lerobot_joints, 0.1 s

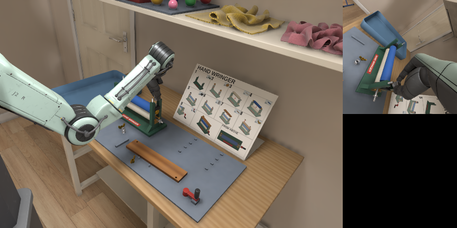R joints 70 31 93 34 -98 -73, 397 -539 204, 5 -28 -96, 98 18 0, 4, tips 19 39 149, 21 71 150, 9 54 76, -14 52 68. Torso joints 727. Base. Camera -455 -267 713, 77 -32 -56, -34 -94 6
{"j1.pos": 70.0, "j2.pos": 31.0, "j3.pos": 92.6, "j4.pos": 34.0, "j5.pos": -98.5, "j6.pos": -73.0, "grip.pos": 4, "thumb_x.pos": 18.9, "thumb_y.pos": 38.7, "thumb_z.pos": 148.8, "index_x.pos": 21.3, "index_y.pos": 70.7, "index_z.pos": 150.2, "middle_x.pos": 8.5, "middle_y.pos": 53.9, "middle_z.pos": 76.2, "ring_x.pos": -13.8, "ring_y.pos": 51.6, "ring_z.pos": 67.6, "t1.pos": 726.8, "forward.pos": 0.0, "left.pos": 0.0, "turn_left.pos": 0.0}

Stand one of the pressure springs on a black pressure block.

{"j1.pos": 70.0, "j2.pos": 30.5, "j3.pos": 92.0, "j4.pos": 34.0, "j5.pos": -97.6, "j6.pos": -73.7, "grip.pos": 0, "thumb_x.pos": 20.3, "thumb_y.pos": 46.6, "thumb_z.pos": 146.5, "index_x.pos": 22.3, "index_y.pos": 63.6, "index_z.pos": 148.1, "middle_x.pos": 8.4, "middle_y.pos": 53.1, "middle_z.pos": 76.6, "ring_x.pos": -13.7, "ring_y.pos": 50.8, "ring_z.pos": 68.1, "t1.pos": 726.8, "forward.pos": 0.2, "left.pos": 0.0, "turn_left.pos": 0.0}
